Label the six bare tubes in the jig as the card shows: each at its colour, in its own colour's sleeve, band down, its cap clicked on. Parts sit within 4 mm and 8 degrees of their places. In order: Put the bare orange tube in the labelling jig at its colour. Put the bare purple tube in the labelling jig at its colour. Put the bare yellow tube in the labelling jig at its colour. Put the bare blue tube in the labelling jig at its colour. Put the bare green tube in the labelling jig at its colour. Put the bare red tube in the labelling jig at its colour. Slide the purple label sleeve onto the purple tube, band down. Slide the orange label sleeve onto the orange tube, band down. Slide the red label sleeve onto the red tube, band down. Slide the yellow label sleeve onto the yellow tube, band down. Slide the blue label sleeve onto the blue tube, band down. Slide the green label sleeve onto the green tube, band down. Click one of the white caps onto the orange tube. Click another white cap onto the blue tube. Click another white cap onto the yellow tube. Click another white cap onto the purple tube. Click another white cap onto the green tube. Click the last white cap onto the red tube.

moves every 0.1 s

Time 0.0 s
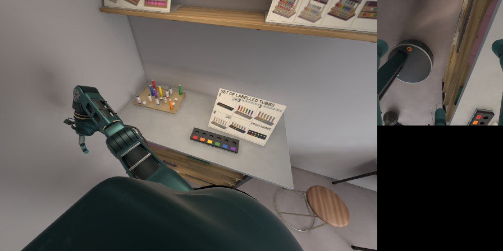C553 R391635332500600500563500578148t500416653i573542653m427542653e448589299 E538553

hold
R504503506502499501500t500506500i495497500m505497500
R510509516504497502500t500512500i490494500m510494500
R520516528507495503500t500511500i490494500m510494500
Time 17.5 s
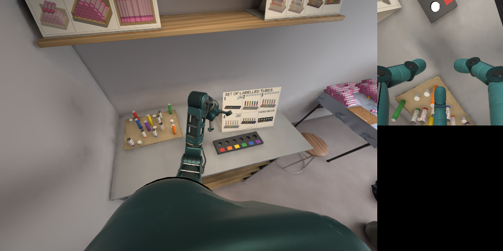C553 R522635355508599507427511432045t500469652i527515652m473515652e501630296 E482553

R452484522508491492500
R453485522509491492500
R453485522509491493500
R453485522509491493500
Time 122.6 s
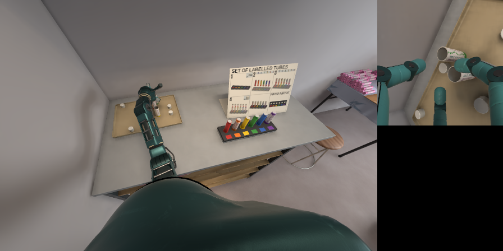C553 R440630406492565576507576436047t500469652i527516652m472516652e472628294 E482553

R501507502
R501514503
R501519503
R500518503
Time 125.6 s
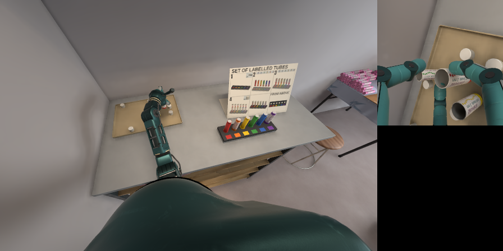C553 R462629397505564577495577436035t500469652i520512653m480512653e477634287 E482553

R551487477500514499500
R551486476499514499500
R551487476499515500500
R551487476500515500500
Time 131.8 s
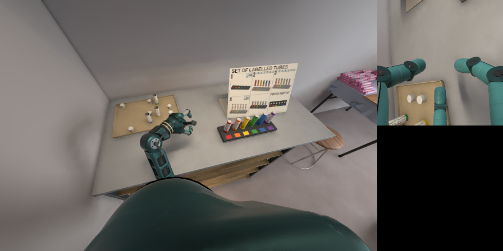C553 R495627351544568559460574445046t500468652i527516652m473516653e485645262 E482553

R455500532499492501500
R457499534499492502500
R458499534499491502500
R458499534499491501500
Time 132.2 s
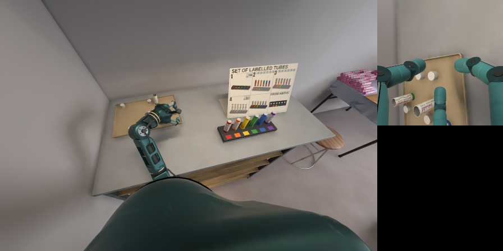C553 R477627366536569562466572440046t500468652i527516652m473516653e477641273 E482553

R457500534499491501500
R457499535499492501500
R458499534500492501500
R460500533500492501500
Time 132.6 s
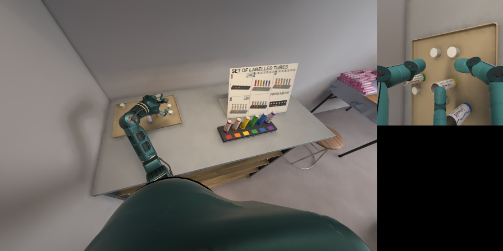C553 R459627380529570565472571435046t500468652i527516652m473516653e469634283 E482553

R465501528500493501500
R472503523499494501500
R483507513
R493510506
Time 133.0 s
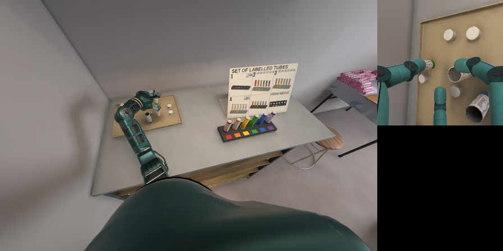C554 R449629388524571566476570433046t500468652i527516652m473516653e464628289 E482553

R499508501
hold
hold
hold
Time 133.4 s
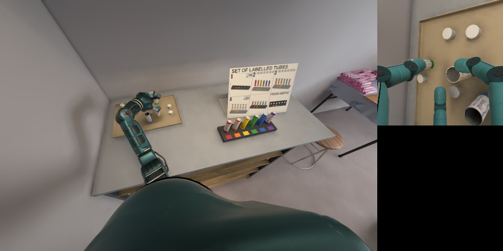C553 R449630389524571566476570433046t500468652i527516652m473516653e464629288 E482553

R500507502501500500500
R500514503
R501518503
R501518502
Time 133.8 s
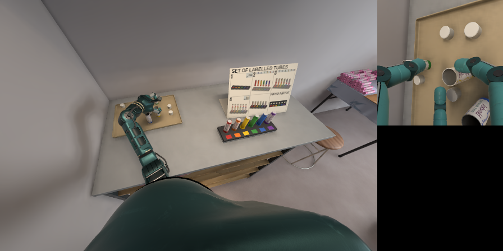C553 R449636390524571567476571434046t500468652i527516652m473516653e465629288 E482553

R500514501
R500509500
R500504500
hold
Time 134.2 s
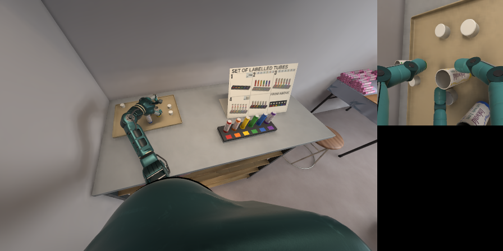C553 R449639390524571567476571434046t500468652i527516652m473516653e466630287 E482553

hold
Ri497498501m503498501
hold
Ri497498501m504498501
Ri496497500m505497500
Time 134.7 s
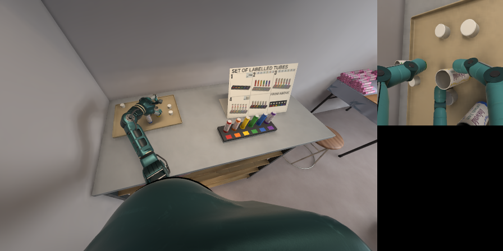C553 R449639390524571567476571434042t500468652i525514653m475514654e466630287 E482553

Ri495497499m505497499
Ri495497499m505497499
hold
Ri495497499m504497498
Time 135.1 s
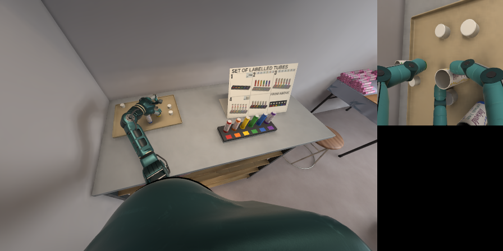C553 R449639390524571567476571434037t500468652i521512653m479512653e466630287 E482553

Rm506497497
Ri494497498m507496497
Ri493496497
hold
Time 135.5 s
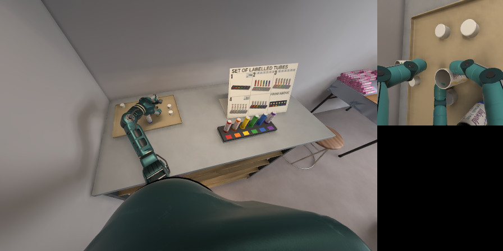C553 R449639390524571567476571434035t500468652i521512653m481511652e466630287 E482553

R500498500
R503492499
R509484498500501500500
R524482495500503500500
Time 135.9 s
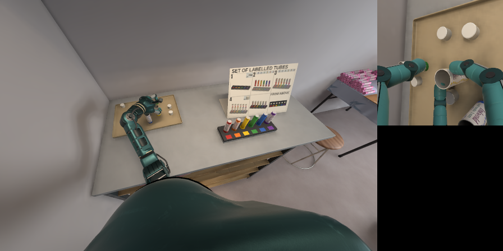C553 R451636389524571567476571434035t500468652i520512653m480511653e466630287 E482553

R538483492500505500500
R548486490500507500500
R553486489500509499500
R554487489500509499500
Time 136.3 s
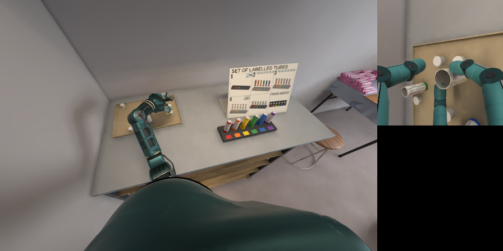C553 R469630385530570564470571436035t500468652i520512653m480511653e472633286 E482553

R554486489500509500500
R554486488500509500500
R554486488500510500500
R554486489500510499500
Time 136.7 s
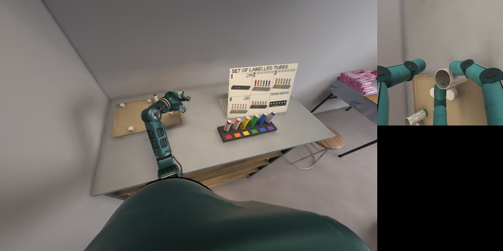C553 R492624380538570560462571441035t500468652i520512653m480511653e480635285 E482553

R554486489499509499500
R554486489499509500500
R554486489500509500500
R554486489500509500500
